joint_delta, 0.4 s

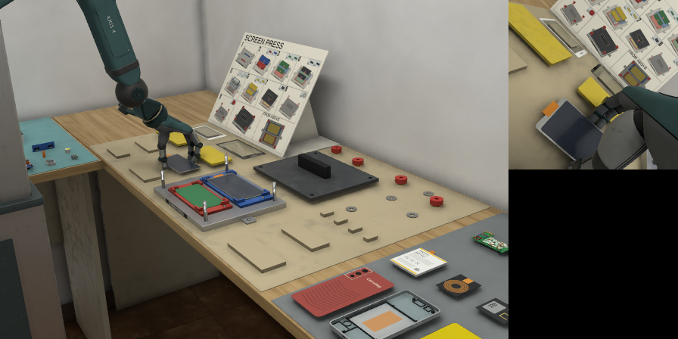R joints 87 51 114 -23 0, 108 -532 15, 0 -1 -100, 6 -100 2, 60, tips 15 7 124, 21 81 126, 4 81 126. Torso joints 689. Base. Camera -1282 76 568, 80 -48 -36, -53 -85 -3

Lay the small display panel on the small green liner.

R500487507505500484t500506500i500497500m500499499 B500500500
